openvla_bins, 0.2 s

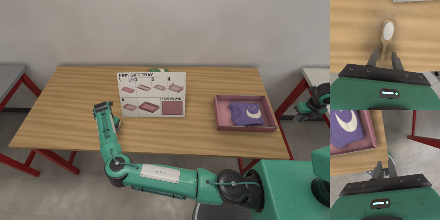R 696 51 901, 4 58 81, 100 2 -7, 19. L -316 118 1074, 5 58 81, 97 17 -18, 40. Base. Camera 1777, -4 -58 -81

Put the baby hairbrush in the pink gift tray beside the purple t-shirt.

128 128 128 128 128 128 43 128 137 138 128 128 128 92 128 128 128
